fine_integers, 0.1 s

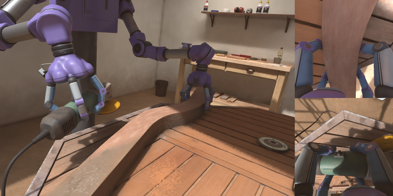R 570 -482 131, 27 13 -95, 52 81 26, 67, tips 0 -46 177, 43 -4 177, -2 41 176, -43 4 177. L 680 180 40, 0 0 -100, -57 -82 0, 116, tips 0 63 178, 75 -2 179, 5 -73 179, -59 5 178. Camera 1076 -898 398, -52 80 -30, 82 57 9
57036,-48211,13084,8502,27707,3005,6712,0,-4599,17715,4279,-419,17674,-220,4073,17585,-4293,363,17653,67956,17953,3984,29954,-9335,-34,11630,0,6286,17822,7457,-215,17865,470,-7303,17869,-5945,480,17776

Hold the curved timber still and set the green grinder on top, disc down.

57132,-48222,13683,8511,27726,3017,5163,0,-3433,17308,2782,155,17072,-9,2946,17096,-2879,-120,17144,67972,18053,4041,29972,-9292,-26,10153,100,4279,17324,4159,1779,17164,-1530,-4404,17269,-3437,-1707,16978
